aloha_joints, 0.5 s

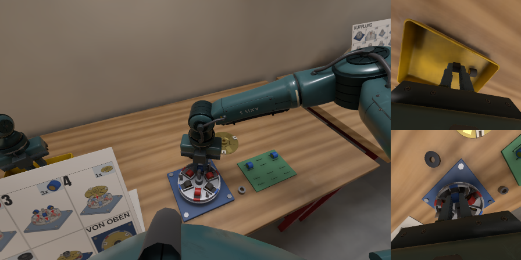R joints 91 22 -116 97 -91 64 -90, 433 -72 70, 0 0 -100, -26 -97 0, 17. L joints 87 56 -118 69 100 -61 37, 504 447 42, 1 1 -100, 44 -90 0, 17. Torso joints 485. Base. Head -8 45. Camera 110 -11 565, 70 -10 -71, -14 -99 0
[1.518, 0.972, -2.055, 1.197, 1.741, -1.066, 0.650, 0.15, 1.597, 0.381, -2.030, 1.687, -1.595, 1.120, -1.579, 0.15, 0.485, 0.000, 0.000, 0.000, -0.136, 0.789]

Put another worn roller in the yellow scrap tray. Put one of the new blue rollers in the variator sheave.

[1.477, 0.957, -2.048, 1.173, 1.740, -1.030, 0.645, 0.00, 1.578, 0.375, -2.037, 1.672, -1.609, 1.107, -1.581, 0.00, 0.485, 0.000, 0.000, 0.000, -0.135, 0.789]
